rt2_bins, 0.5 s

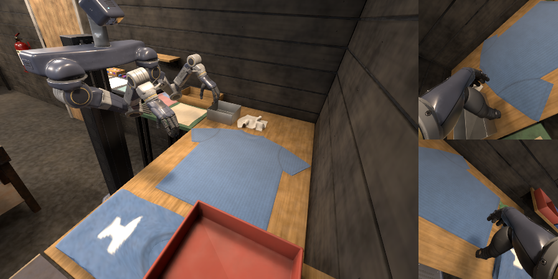R 393 -41 1032, -1 0 -100, 100 0 -1, 81, tips 15 -1 125, 21 94 126, 4 97 125, -12 94 122, -28 96 107. L 366 399 1023, 0 0 -100, -100 0 0, 81, tips 15 1 125, 21 -94 126, 4 -96 125, -12 -94 122, -28 -96 107. Base. Camera 870 -606 1469, -36 75 -55, 89 46 5

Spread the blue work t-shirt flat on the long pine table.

0 146 86 80 128 128 128 85 128 132 128 128 120 128 128 123 128 128 122 128 128 123 128 109 110 78 127 128 130 86 128 124 128 128 136 128 128 133 128 128 134 128 128 133 128 128 128 128
